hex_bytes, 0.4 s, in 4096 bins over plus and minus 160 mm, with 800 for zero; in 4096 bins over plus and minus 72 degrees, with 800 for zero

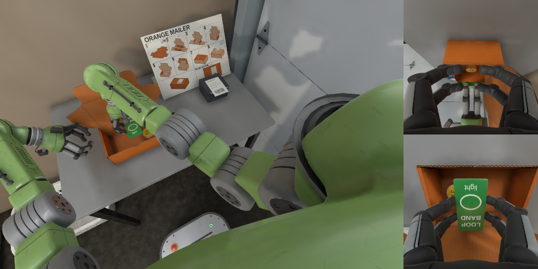R -288 631 417, 1 100 0, -87 1 -49, 50, tips 18 -32 146, 18 33 146, -18 32 146, -18 -33 146. L -431 627 334, 57 77 30, -46 0 89, 26, tips 18 21 131, 18 -21 130, -18 -21 130, -18 21 130. Base. Camera 1548, 0 86 51, 100 0 0

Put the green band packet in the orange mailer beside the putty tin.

7E99EF8097FE80381BB8A8008008008008008008008008008008008008058037FF800800800C9A800800800800800800800800800800800800800800800
